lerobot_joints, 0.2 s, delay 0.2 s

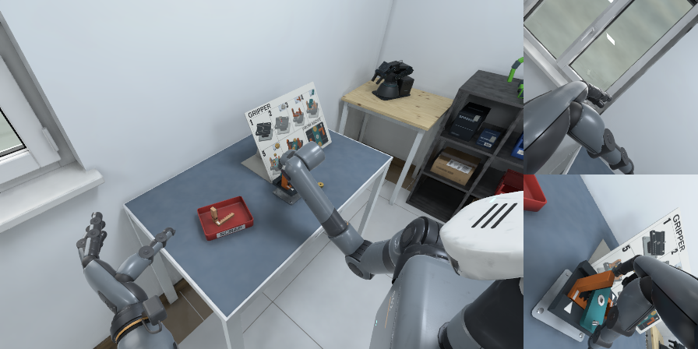R joints 14 19 22 113 -9 -92 -8, 495 -534 896, -9 -40 -91, 93 -36 7, 71, tips 16 -13 121, 29 105 124, 6 44 71, -13 41 63. L joints 29 25 7 125 -135 56 -97, 556 69 1204, 39 -92 -1, -91 -39 -14, 96, tips 17 13 122, 29 -106 123, 6 -107 125, -18 -107 121. Torso joints 556. Camera 223 233 1582, 35 -67 -65, -89 -46 0
{"right_j1.pos": 14.0, "right_j2.pos": 19.2, "right_j3.pos": 21.8, "right_j4.pos": 113.4, "right_j5.pos": -8.9, "right_j6.pos": -91.9, "right_j7.pos": -7.6, "right_grip.pos": 74, "right_thumb_x.pos": 16.4, "right_thumb_y.pos": -13.1, "right_thumb_z.pos": 121.4, "right_index_x.pos": 29.0, "right_index_y.pos": 105.1, "right_index_z.pos": 123.8, "right_middle_x.pos": 5.6, "right_middle_y.pos": 44.0, "right_middle_z.pos": 70.7, "right_ring_x.pos": -13.3, "right_ring_y.pos": 41.3, "right_ring_z.pos": 62.8, "left_j1.pos": 29.0, "left_j2.pos": 25.4, "left_j3.pos": 7.3, "left_j4.pos": 124.8, "left_j5.pos": -134.8, "left_j6.pos": 55.7, "left_j7.pos": -97.2, "left_grip.pos": 100, "left_thumb_x.pos": 16.8, "left_thumb_y.pos": 12.6, "left_thumb_z.pos": 122.0, "left_index_x.pos": 29.1, "left_index_y.pos": -106.0, "left_index_z.pos": 123.5, "left_middle_x.pos": 5.6, "left_middle_y.pos": -106.9, "left_middle_z.pos": 124.6, "left_ring_x.pos": -18.0, "left_ring_y.pos": -107.0, "left_ring_z.pos": 121.0, "t1.pos": 555.9}

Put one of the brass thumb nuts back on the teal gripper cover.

{"right_j1.pos": 14.2, "right_j2.pos": 19.3, "right_j3.pos": 21.9, "right_j4.pos": 113.4, "right_j5.pos": -8.9, "right_j6.pos": -92.1, "right_j7.pos": -7.6, "right_grip.pos": 75, "right_thumb_x.pos": 16.4, "right_thumb_y.pos": -13.2, "right_thumb_z.pos": 121.3, "right_index_x.pos": 28.5, "right_index_y.pos": 105.1, "right_index_z.pos": 124.0, "right_middle_x.pos": 5.6, "right_middle_y.pos": 44.1, "right_middle_z.pos": 74.2, "right_ring_x.pos": -13.2, "right_ring_y.pos": 40.4, "right_ring_z.pos": 66.4, "left_j1.pos": 28.9, "left_j2.pos": 25.4, "left_j3.pos": 7.3, "left_j4.pos": 124.8, "left_j5.pos": -134.8, "left_j6.pos": 55.7, "left_j7.pos": -97.2, "left_grip.pos": 100, "left_thumb_x.pos": 16.8, "left_thumb_y.pos": 12.6, "left_thumb_z.pos": 122.0, "left_index_x.pos": 29.1, "left_index_y.pos": -105.9, "left_index_z.pos": 123.5, "left_middle_x.pos": 5.6, "left_middle_y.pos": -106.9, "left_middle_z.pos": 124.6, "left_ring_x.pos": -18.0, "left_ring_y.pos": -107.0, "left_ring_z.pos": 121.0, "t1.pos": 555.9}
